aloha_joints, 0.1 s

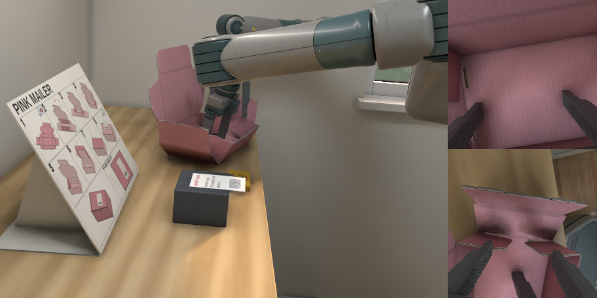R joints 74 33 -78 86 -100 95 -41, 651 -200 92, -7 0 -100, -100 -5 7, 90. L joints 75 7 -93 82 65 -81 81, 636 -56 17, 18 1 -98, 5 -100 0, 120. Torso joints 799. Base. Camera 37 1199 475, 39 -87 -31, -90 -43 8
[1.302, 0.121, -1.627, 1.439, 1.133, -1.419, 1.414, 0.94, 1.298, 0.569, -1.353, 1.499, -1.750, 1.665, -0.723, 0.70, 0.799, 0.000, 0.000, 0.000]

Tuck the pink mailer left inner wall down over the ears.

[1.288, 0.118, -1.634, 1.423, 1.133, -1.408, 1.404, 0.94, 1.262, 0.591, -1.366, 1.548, -1.829, 1.588, -0.689, 0.48, 0.797, 0.000, 0.000, 0.001]
